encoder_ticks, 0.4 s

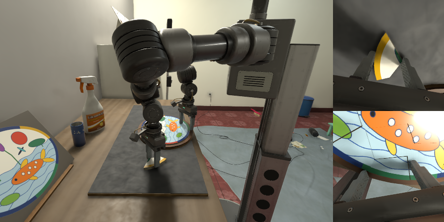R joints 89 -10 -121 115 -62 -14 -19, 320 -2 45, 0 0 -100, 78 -63 0, 84. L joints 88 52 -125 121 -59 -19 26, 378 350 32, 0 0 -100, 79 -62 0, 52. Torso joints 870. Camera 153 883 449, 29 -89 -34, -95 -32 2
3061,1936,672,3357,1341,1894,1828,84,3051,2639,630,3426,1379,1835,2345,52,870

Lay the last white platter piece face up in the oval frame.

3085,1947,690,3378,1332,1911,1848,84,3087,2640,640,3458,1345,1857,2358,44,870
